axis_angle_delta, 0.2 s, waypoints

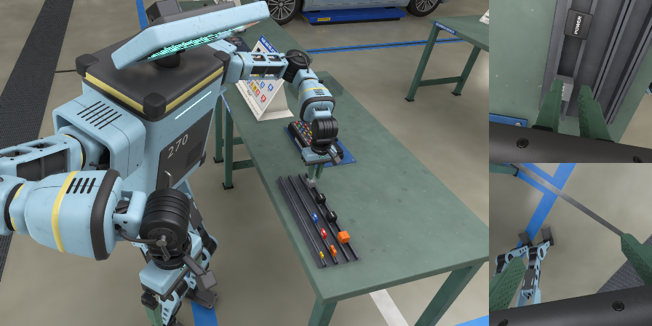R 372 -425 332, 0 0 -100, 0 -100 0, 110. L 423 308 92, 0 0 -100, -72 -69 0, 19. Base. Camera 633 -694 952, -34 69 -64, 88 47 4

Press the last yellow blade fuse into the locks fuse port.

right position: 0.0 0.0 0.0
left position: 2.3 -4.7 0.0; rotation: -0.71 -0.70 0.00 0.1
base: 0.0 0.0 0.0
